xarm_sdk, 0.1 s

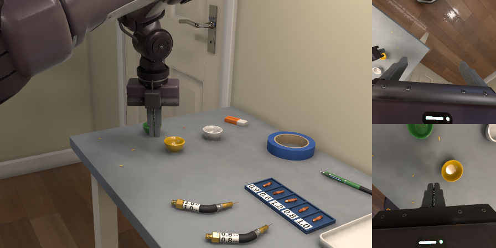R 602 -133 60, 10 3 -99, 42 -91 2, 2. L 529 124 293, 0 0 -100, 0 100 0, 110. Camera -202 -575 452, 84 38 -38, 42 -91 3
right.set_servo_cartesian([601.6, -133.5, 59.5, 179.0, -5.8, 24.8])
right.set_gripper_position(13)
left.set_servo_cartesian([528.7, 123.6, 293.0, 179.9, -0.1, 180.0])
left.set_gripper_position(850)

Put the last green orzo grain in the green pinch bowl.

right.set_servo_cartesian([641.7, -107.6, 63.4, 178.2, -9.8, 24.9])
right.set_gripper_position(4)
left.set_servo_cartesian([529.2, 123.8, 292.8, 179.9, -0.1, 180.0])
